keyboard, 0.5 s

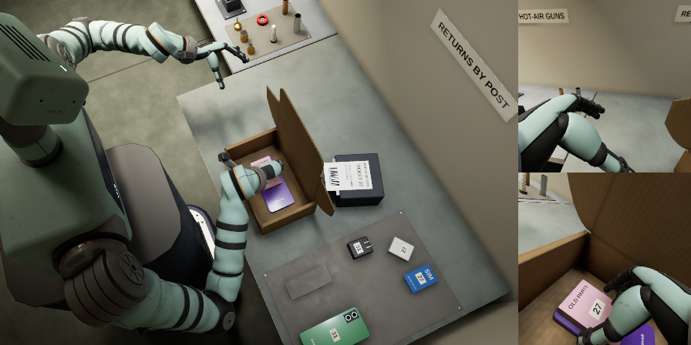R -11 994 410, -12 96 27, 91 0 40, 44, tips 13 0 105, 13 78 105, 5 37 62. L -93 860 635, 57 71 -42, -59 0 -81, 81, tips 13 10 103, 18 -89 104, 3 -89 105. Base. Camera 1019, -3 92 38, 100 3 0

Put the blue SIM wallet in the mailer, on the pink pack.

R> d1 r33 s3
